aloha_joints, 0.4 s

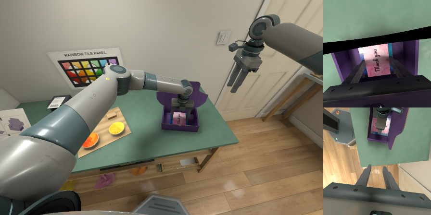R joints 95 40 -80 85 93 -104 -48, 674 -275 301, -1 0 -100, 100 7 -1, 44. L joints 86 5 -109 74 92 -71 72, 647 -36 30, -1 1 -100, 6 -100 -1, 89. Torso joints 731. Base. Head 9 46. Camera 137 10 657, 69 11 -72, 15 -99 0
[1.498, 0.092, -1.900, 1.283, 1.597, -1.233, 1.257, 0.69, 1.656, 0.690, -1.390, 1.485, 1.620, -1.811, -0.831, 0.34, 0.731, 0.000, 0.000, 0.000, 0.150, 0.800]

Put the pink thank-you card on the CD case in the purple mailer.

[1.487, 0.091, -1.904, 1.276, 1.589, -1.224, 1.254, 0.81, 1.656, 0.689, -1.390, 1.482, 1.620, -1.811, -0.833, 0.34, 0.731, 0.000, 0.000, 0.000, 0.148, 0.800]
